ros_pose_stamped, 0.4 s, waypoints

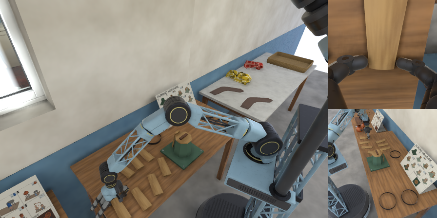R 697 497 7, 0 0 -100, 40 92 0, 51, tips 0 -39 160, 30 122 159, 0 36 162, -30 125 157. Base. Camera 166 912 1130, 38 -71 -59, -88 -48 2
pose: {position: {x: 0.6971, y: 0.4967, z: 0.0068}, orientation: {x: 0.204, y: 0.979, z: -0.002, w: 0.000}}
gripper: {position: 0.0515}
thumb: {thumb_x: 0.0000, thumb_y: -0.0386, thumb_z: 0.1601}
index: {index_x: 0.0303, index_y: 0.1221, index_z: 0.1593}
middle: {middle_x: 0.0000, middle_y: 0.0362, middle_z: 0.1619}
ring: {ring_x: -0.0303, ring_y: 0.1246, ring_z: 0.1569}
base: {forward: 0.0000, left: 0.0000, turn_left: 0.000}

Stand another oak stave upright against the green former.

pose: {position: {x: 0.6969, y: 0.4963, z: 0.0063}, orientation: {x: 0.209, y: 0.978, z: -0.002, w: 0.000}}
gripper: {position: 0.0306}
thumb: {thumb_x: 0.0000, thumb_y: -0.0337, thumb_z: 0.1593}
index: {index_x: 0.0303, index_y: 0.1210, index_z: 0.1593}
middle: {middle_x: 0.0000, middle_y: 0.0283, middle_z: 0.1584}
ring: {ring_x: -0.0303, ring_y: 0.1186, ring_z: 0.1619}
base: {forward: 0.0003, left: 0.0000, turn_left: -0.001}
